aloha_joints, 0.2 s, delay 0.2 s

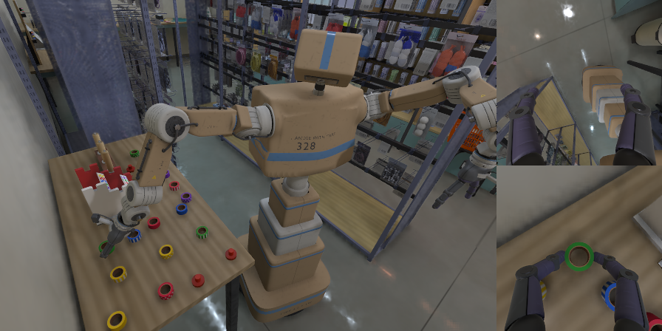R joints -38 120 -37 88 -31 -3 -55, 140 -795 38, -19 -54 -82, -94 33 0, 38, tips 0 -28 146, 0 27 146. L joints 130 21 -125 76 -81 39 -133, 454 279 234, 0 0 -100, 0 -100 0, 126, tips 0 75 146, 0 -74 147. Torso joints 496. Base. Camera 758 -560 772, -74 30 -60, 34 94 5
[2.268, 0.373, -2.190, 1.332, -1.413, 0.679, -2.327, 1.00, 0.000, 0.075, 0.146, 0.000, -0.074, 0.147, -0.668, 2.101, -0.641, 1.531, -0.541, -0.057, -0.952, 0.30, 0.000, -0.028, 0.146, 0.000, 0.027, 0.146, 0.496, 0.000, 0.000, 0.000]

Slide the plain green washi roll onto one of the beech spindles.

[2.268, 0.373, -2.190, 1.332, -1.412, 0.679, -2.327, 1.00, 0.000, 0.075, 0.146, 0.000, -0.074, 0.147, -0.336, 2.249, -1.031, 1.608, -0.456, 0.083, -1.013, 0.18, 0.000, -0.016, 0.143, 0.000, 0.011, 0.142, 0.496, 0.000, 0.000, 0.000]
